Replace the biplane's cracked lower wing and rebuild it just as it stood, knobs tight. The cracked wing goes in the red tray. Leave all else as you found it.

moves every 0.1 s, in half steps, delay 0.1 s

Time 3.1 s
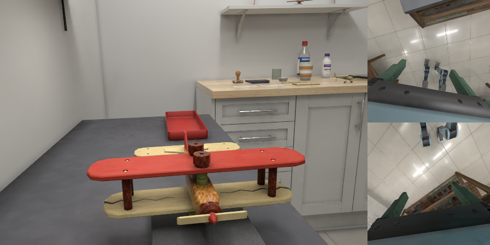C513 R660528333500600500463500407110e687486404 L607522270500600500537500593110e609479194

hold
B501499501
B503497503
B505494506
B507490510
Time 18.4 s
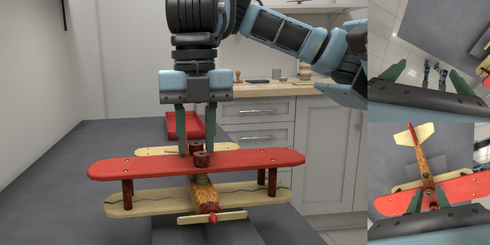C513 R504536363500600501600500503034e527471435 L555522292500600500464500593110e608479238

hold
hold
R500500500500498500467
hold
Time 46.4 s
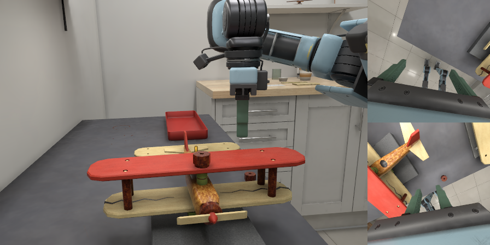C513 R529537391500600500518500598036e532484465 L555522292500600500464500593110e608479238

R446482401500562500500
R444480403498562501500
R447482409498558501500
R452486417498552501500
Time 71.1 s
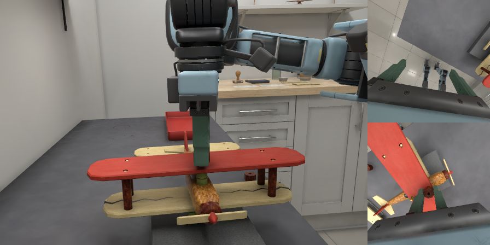C513 R506536351500600500496500400024e520492425 L555522292500600500464500593110e608479238

hold
hold
R498502501500500500510
R498502501500500500509
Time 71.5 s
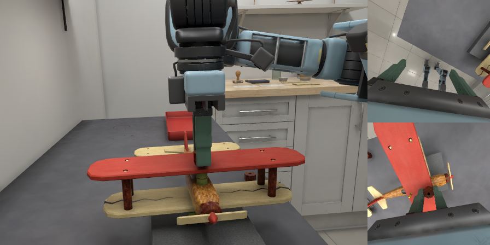C513 R506536351500600500506500400024e520492425 L555522292500600500464500593110e608479238

hold
hold
R502498499500526500500
R500498500500572500500e502490499
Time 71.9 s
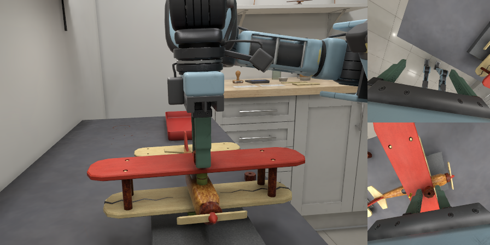C513 R505536351500600500506500400033e520492425 L555522292500600500464500593110e608479238

R500500500500602500500
R500500500500610500500
R500500500500612500500
R500500500500612500500e503484500
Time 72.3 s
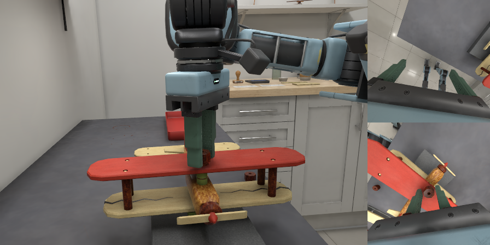C513 R505536351500600500443500418033e520490425 L555522292500600500464500593110e608479238

R500500500500612500500
R500498500500614500500
R500500500500612500500
R500500500500612500500
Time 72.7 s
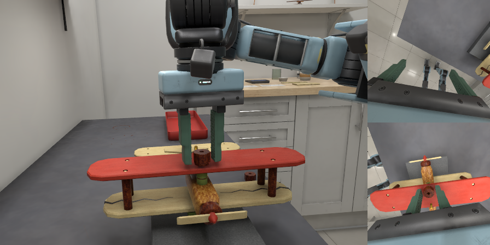C513 R505536351500600500400500490033e521488426 L555522292500600500464500593110e608479238

R500500500500612500500
R500500500500614500500e504482502
R500500500500612500500
R500500500500612500500
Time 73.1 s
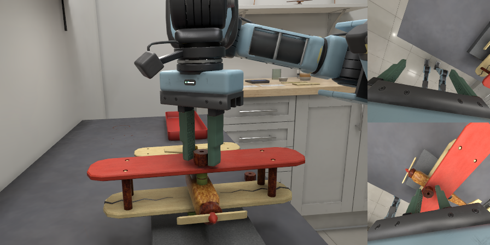C513 R505536351500600500427500569033e521486426 L555522292500600500464500593110e608479238

R500500500500612500500
R500500500500612500500
R502500499500612500500
R500500500500612500500e505482496
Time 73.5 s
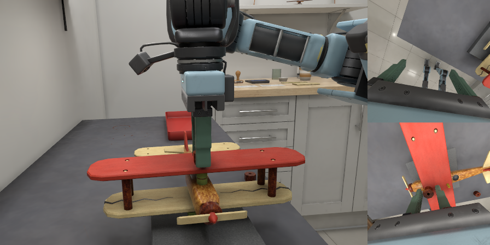C513 R505536351500600500504500600033e522483426 L555522292500600500464500593110e608479238

R500500500500612500500
R500500500500612500500
R500500500500612500500
R498500501500614500500
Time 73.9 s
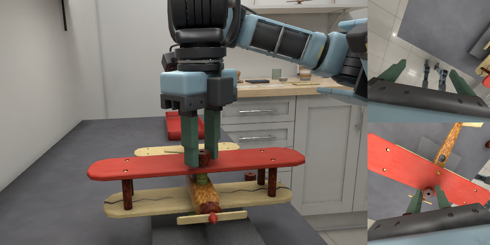C513 R505536351500600500578500563033e523480426 L555522292500600500464500593110e608479238

R500500500500588500500e506482498
R500500500500542500500
hold
hold
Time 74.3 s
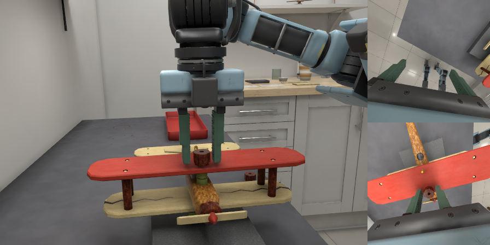C513 R505536351500600500600500506033e524477425 L555522292500600500464500593110e608479238

hold
R500500500500498500467
hold
R500500500500500500500
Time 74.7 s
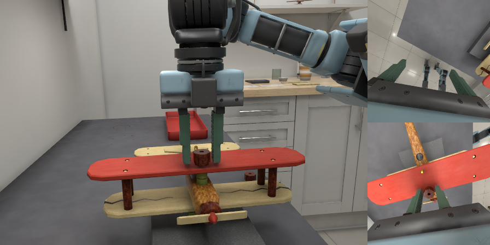C513 R505536351500600500600500506026e524477425 L555522292500600500464500593110e608479238

hold
R500500500500476500500
R500498500500430500500
R500498500500400500500
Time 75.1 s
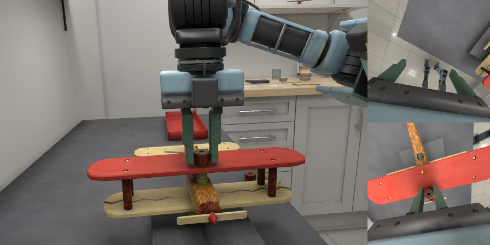C513 R505536351500600500599500513024e523477425 L555522292500600500464500593110e608479238

R500498500500392500500
R500498500500390500500
R500498500500390500500e497510500
R500498500500390500500
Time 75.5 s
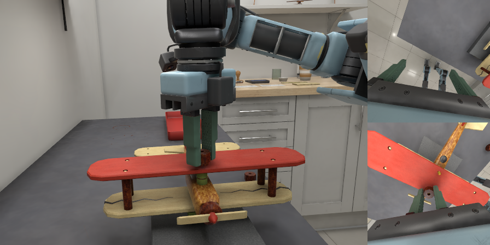C513 R505536351500600500560500580024e522481426 L555522292500600500464500593110e608479238

R500498500500390500500
R501498502500390500500
R501498502500390500500
R501498502501390502500e499504498
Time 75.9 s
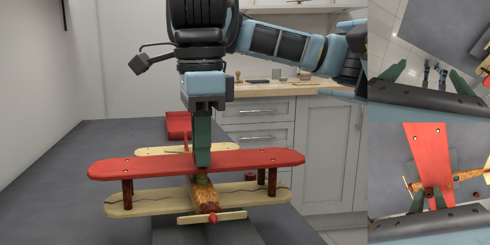C513 R505536351500600500481500598024e521484426 L555522292500600500464500593110e608479238

R501496502501390502500
R501496502500390500500
R501496502500390500500
R500496503501390502500
